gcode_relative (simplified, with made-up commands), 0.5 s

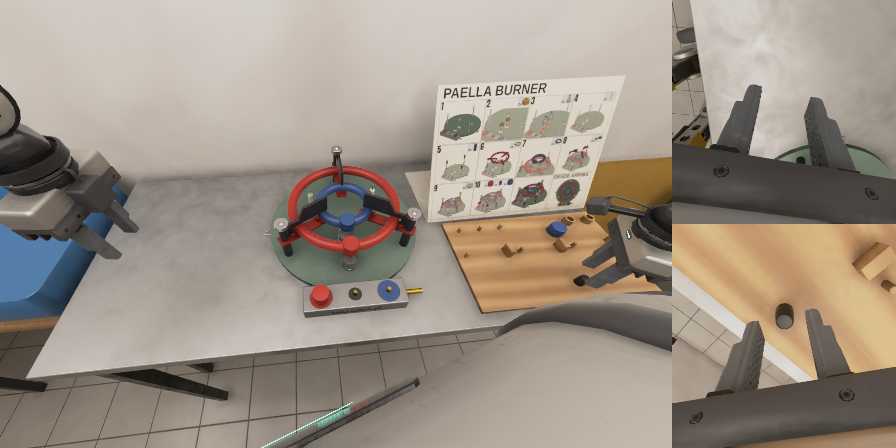R 138 -574 904, 0 0 -100, 68 -73 0, 36. L 435 193 1032, 0 0 -100, 91 -41 0, 38. Base. Head -22 52. Camera 110 -28 1342, 58 -23 -78, -37 -93 0

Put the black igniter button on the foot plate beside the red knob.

T1 G91 G1 X-1.0 Y-1.1 Z-26.1
